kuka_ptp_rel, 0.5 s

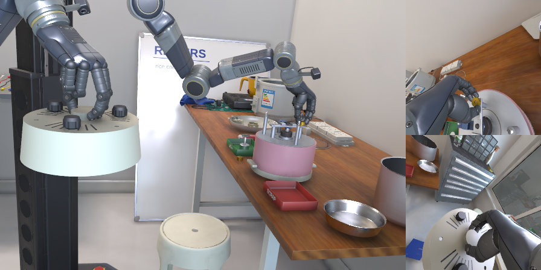R joints 69 42 -54 127 46 -103 12, 408 -268 306, 0 0 -100, 99 15 0, 32, tips 14 23 124, 24 70 125, 6 71 125, -10 43 56, -22 42 51. L joints 52 42 -38 76 -6 -89 54, 511 526 187, 0 1 -100, -30 -95 -1, 15, tips 15 -32 124, 24 -62 125, 6 -62 125, -10 -43 56, -22 -42 51. Torso joints 639. Base. Camera 927 -674 460, -53 80 -28, 81 58 9

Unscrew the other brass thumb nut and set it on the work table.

R: PTP_REL {A1 -0.16, A2 0.20, A3 0.12, A4 -0.05, A5 0.12, A6 -0.08, A7 0.15}
R: GRIP(16.6)
L: PTP_REL {A1 3.98, A2 -0.56, A3 -1.80, A4 2.37, A5 5.44, A6 3.93, A7 -8.80}
L: GRIP(20.3)
L: SET_thumb({thumb_x -1.7, thumb_y 17.3, thumb_z 5.3})
L: SET_index({index_x 1.1, index_y -8.9, index_z 1.4})
L: SET_middle({middle_x 0.0, middle_y -12.2, middle_z 4.0})
